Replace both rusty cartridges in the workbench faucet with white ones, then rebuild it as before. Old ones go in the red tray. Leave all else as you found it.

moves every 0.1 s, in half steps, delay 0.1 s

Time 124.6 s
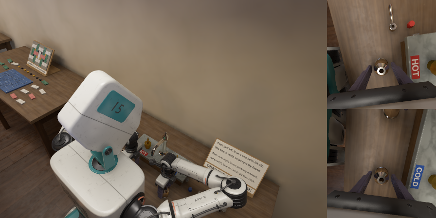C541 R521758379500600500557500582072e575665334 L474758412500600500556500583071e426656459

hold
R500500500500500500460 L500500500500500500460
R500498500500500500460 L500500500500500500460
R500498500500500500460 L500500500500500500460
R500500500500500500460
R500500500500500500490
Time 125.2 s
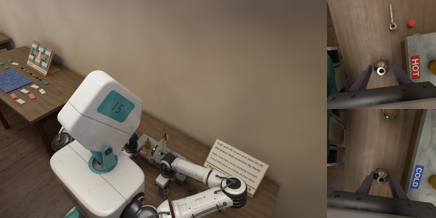C541 R521758379500600500557500582052e575665334 L474758412500600500556500583066e426656459

R500500500500500500490 L500500500500500500460
R500500500500500500490 L500500500500500500490
L500500500500500500490
L500500500500500500490
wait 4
R500472500 L500472500
R500442500 L500442500
R500416500e494452477 L499416499
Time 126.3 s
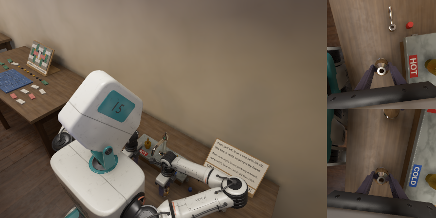C541 R521754380500600500557500582052e575664333 L474754412500600500556500583052e425654459

R500400500e492444472 L500400500
R500392500e490450473 L501394501
R501392501e487452476 L503394503
R508398517 L510398513
R515406535 L520406528
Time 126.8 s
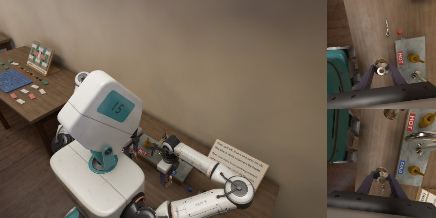C541 R521725380500600500557500582052e573651326 L474726413500600500557500582052e415642455

R527430561 L535430553e492488494
R536456582 L549456572e507498499
R540482595 L557480584e520508503
R543500598 L560500587e528516506
R540520589 L555520581e531524509
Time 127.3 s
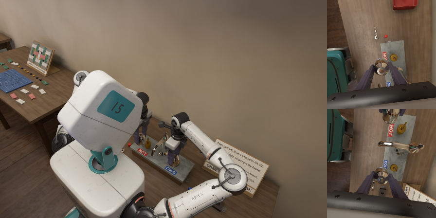C541 R530712400499600499557501582052e568646334 L486712430499600499557501582052e414640454

R535538578 L546538570e530528510
R521554547 L529554541e520526511
R508564514 L510562513e510522510
R500558500 L501554499
R499542499 L499542499
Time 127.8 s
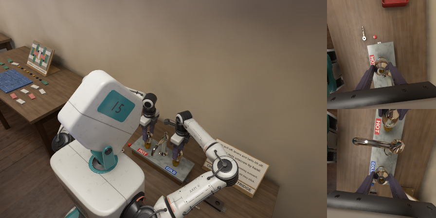C541 R536724413500600499557500582052e567652345 L494724442499600500557500582052e421647457

R500522500 L500522500
L500508500
hold
hold
hold
R500516500 L499516499
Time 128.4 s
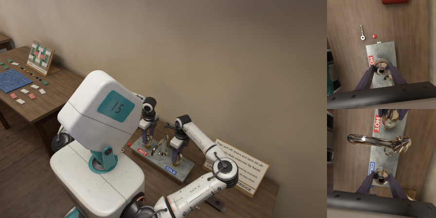C541 R536728413500600500557500582052e567654346 L494729442500600500556500583052e422650458

R499534501 L497532500
R497542500 L499540501
R499540499 L500540500
R500534500 L501534499
R500526500 L501526499
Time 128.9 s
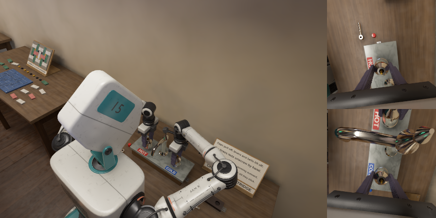C541 R536738413500600500557500582052e568658347 L494738442500600500556500583052e423654459

R500514500 L500514500
hold
hold
R500500500500500500520 L500500500500500500520
hold
hold
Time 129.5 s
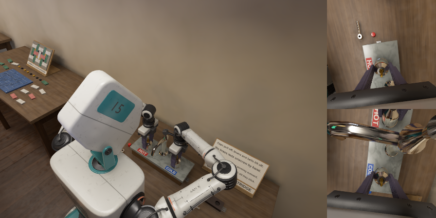C541 R536740414500600500557500582052e569660347 L494740442500600500557500582052e423655459

hold
hold
hold
R500498500 L500498500e499494499
R500482500 L500482500e496486496
R500462500e496476493 L500462500e492480494
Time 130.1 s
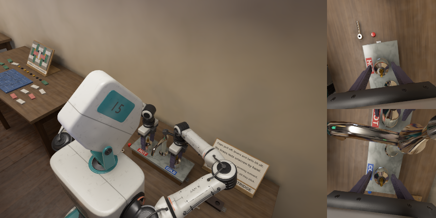C541 R536740414500600500557500582072e568660347 L494740442500600500556500583072e423655459

R500450500 L500450500e492478494
R500446500 L497446500e492478494
R500444500 L500444500e492476491
R503444494 L496444501
R511452469 L473450501
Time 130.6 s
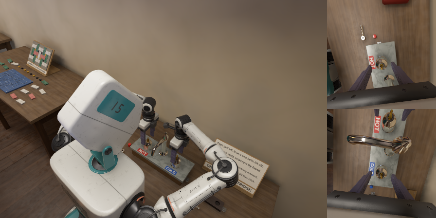C541 R536727414500600500557500582072e567653346 L494727442500600500556500583072e421649457

R522460442501502501470 L445460501499500499470
R527474420 L425476501
R532488410 L412490502e412504502
R536498405 L408500504e407510499
R535504404499500501500 L409506502497500500500e407520497
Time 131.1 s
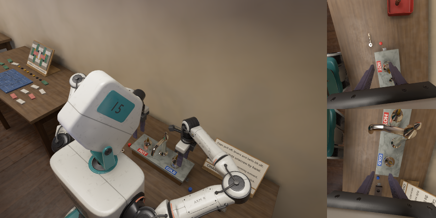C541 R542718397500600501557499582042e573651328 L478718443501600500556499583043e404647458

R533512405500500503500 L415522502e412530494
R533526411 L424542502
R527552428 L445564501500500500500
R520576446499500501500 L466580503
R511592472e503536469 L484588501
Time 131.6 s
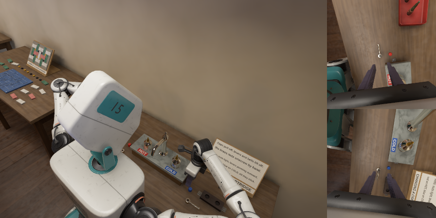C541 R550722374498600502557499582042e577661301 L458725443502600499556500583042e381657456

R506598489e504528493 L496590499497502500500
R500596497500500500500e506528503 L500586500499502499500
R500588500e506528509 L500576500
R500566500e504520510 L500556500
R500542500 L500536500
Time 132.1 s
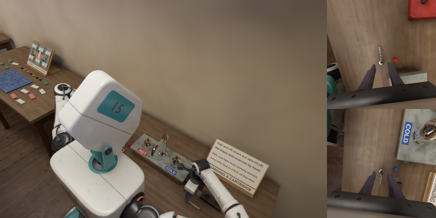C541 R552750369497600502557500582042e578670297 L455751443503600498557500582042e381665459

R500520500 L500518500
R500506500501500501500
R500500500
hold
hold
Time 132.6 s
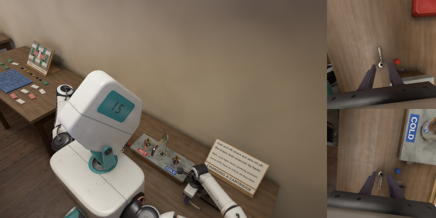C541 R552756369497600502557500582042e578672298 L455756443503600498557500582042e382667460

R500514500 L500516500500498500500
R500530500500498500500 L500530500
R500532500 L499532501
R500526500 L500526500e508504503
R500514500 L500514500e507498501
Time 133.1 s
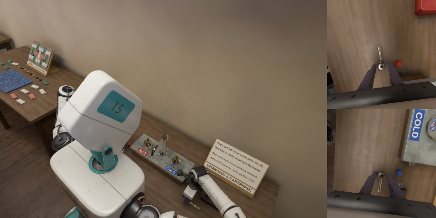C541 R552761369497600502557500582042e578673299 L455761443503600498556500583042e383669460

hold
hold
R500500500
R500500500500500500460 L500500500499500499460
R500500500500500500460 L500500500499500499460
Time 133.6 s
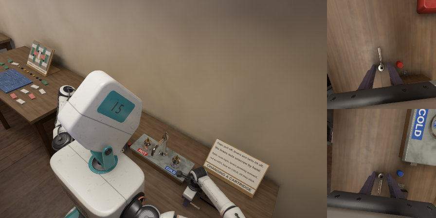C541 R552763369497600502557500582042e578674299 L455763443503600498556500583042e384669460

R500500500500500500460 L500500500500500500460
L500500500500500500472
R500500500500500500464
hold
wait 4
R501476501 L500478500
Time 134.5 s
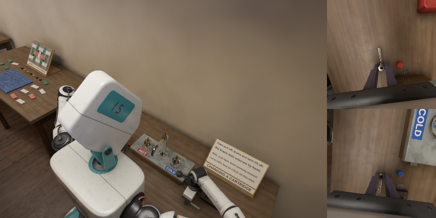C541 R552763369497600502557500582023e579674299 L455763443504600497556500583023e383669460

R501448501 L500452500
R500422500 L500430500
R499406499e493466490 L500416500
R499400499499500499500 L500408500501500501500
R499400501 L500408500
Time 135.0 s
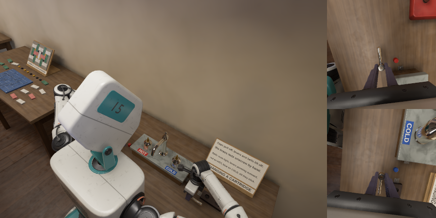C541 R552747369497600503557500582023e577669296 L455748443504600498556500583023e380665458

R499404510 L506410500500500503500e503462492
R494408523497500500500 L513412501e516456493
R484422547497500497500 L531420500500500503500
R476442569 L551432497
R470468583 L571454498501500501500
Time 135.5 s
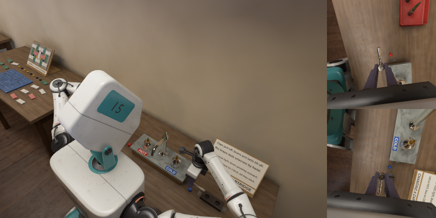C541 R550721374498600501557500582023e576658303 L458723443502600498556500583023e383654456

R467488592500500500500e485468599 L585474498
R467498595e478472600 L592492496501500501500
R467502595501500499500 L592500496
R467508592 L591508498e589488493
R470514586501500499500 L582514498501500499500
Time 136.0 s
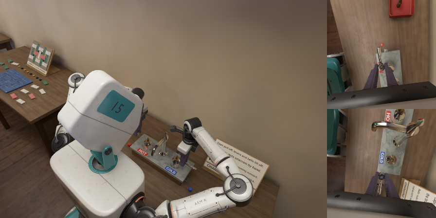C541 R541716399499600500557501582023e572650330 L481717442500600499556501583023e407646457

R478522564 L557522500
R487528535 L531526500
R496520513 L511518500
R500506503
hold
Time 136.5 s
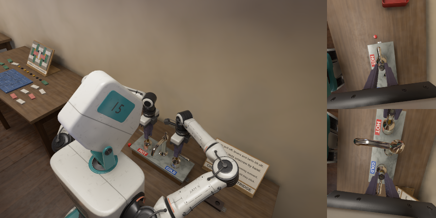C541 R536722413500600500557500582023e567652345 L494721442500600499556501583023e421647456

hold
hold
R501512499 L500512500
R501524499 L500524500500502500500
R500528500 L499528501
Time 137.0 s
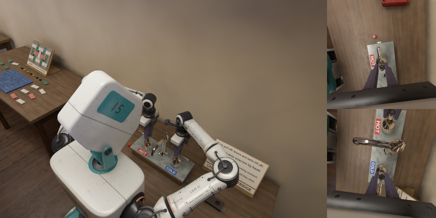C541 R536723413500600500557500582023e567652345 L494723442500600500556500583023e421648457

R500526500 L499526501
R500526500 L499526499
R500522500 L500524500
R500512500 L500514500e504498499
R500504500
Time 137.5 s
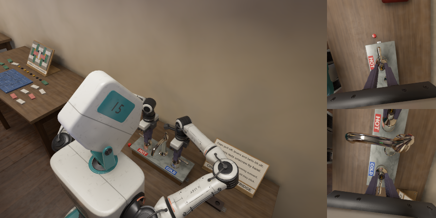C541 R536730413500600500557500582023e568656345 L494731442500600499557500582023e421651458

hold
hold
R500502500499500499519 L500500500500500500519
hold
hold
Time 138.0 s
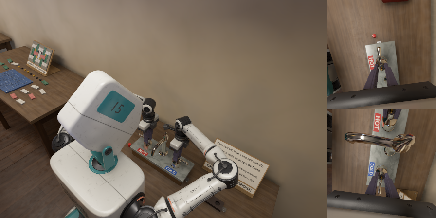C541 R536731413500600500557500582023e568656346 L494731442500600500557500582023e422650458

hold
hold
hold
R500498500 L500498500
R500488500 L500488500
R500474500 L500476500
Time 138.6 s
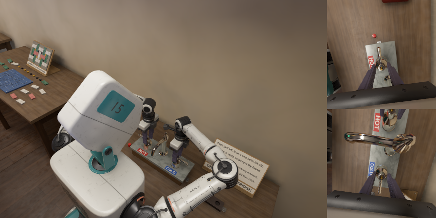C541 R536730413500600500557500582042e568656346 L494730442500600500557500582042e421650458

R500466500e494478494 L500466500
R504462496 L496462501
R520460475 L473460513
R536462451 L446462525
R548474432 L426476536e424498505
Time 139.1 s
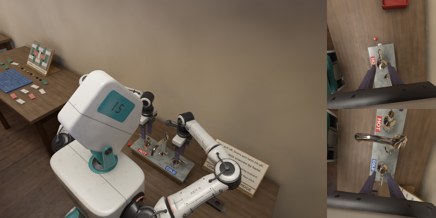C541 R539721410500600500557500582042e568651342 L490720444501600500557500582042e418647457

R556492423 L416492541e417508504
R558510423 L415512542e417522504
R554528427 L421532539500500503500e421530502
R543554441 L438558531
R531578458 L457578520
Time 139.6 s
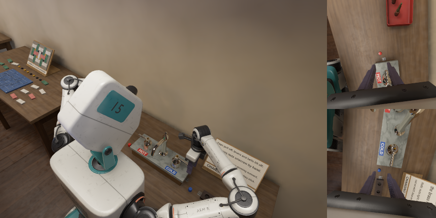C541 R554723389500600501557499582042e575654319 L468723455501600500557500582042e394651458

R520590477 L477590511
R507596490e507532499 L493594504e500530511
R501594499e506528509 L499592501e510526510
R499586501 L500584500e513528510
R499566501 L500564500e508526509
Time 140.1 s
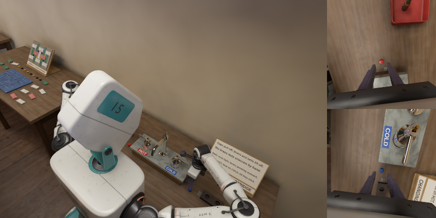C541 R557745385500600500557500582042e578665314 L464746457500600499557501582042e391661461

R500542500 L500540500e507512504
R500520500 L500518500e504504501
L501504499
L500500500
hold
hold
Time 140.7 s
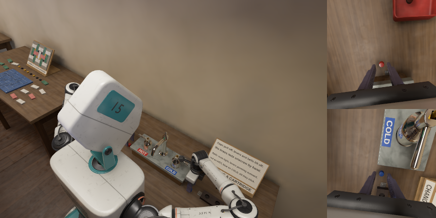C541 R557756385500600500557500582042e579668316 L464756457500600500557500582042e393665462

hold
R501516499 L500516500
R501530499 L500530500
R500532500 L499532501
R500526500 L500526500
R500516500 L500516500
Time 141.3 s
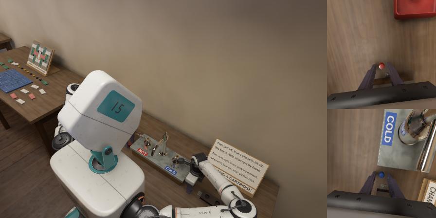C541 R557761385500600500557500582042e579671317 L464761457500600500557501582042e394667463

hold
hold
hold
R500500500500500500460 L500500500501500499460
R500500500500500500460 L500500500501500499460
R500500500500500500460 L500500500500500500460
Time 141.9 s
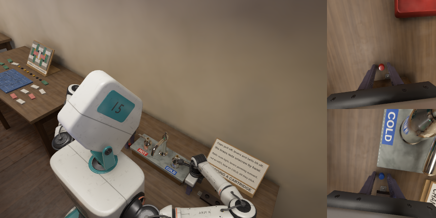C541 R557763385500600500557500582042e579672317 L464763457500600500557500582042e394668463

L500498500500500500460
hold
R500500500500500500477 L501500501
hold
hold
